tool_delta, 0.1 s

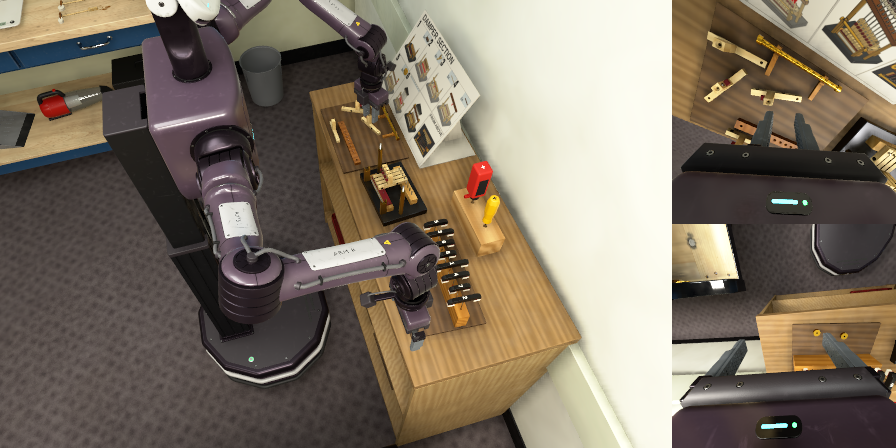R 107 1017 416, 0 100 0, -26 0 96, 110. L 62 1145 1173, 0 100 0, 63 0 -77, 30. Base. Camera 1229, -4 83 55, 100 4 0

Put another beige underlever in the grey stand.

R500500500 L503494495499501502500 B500500500
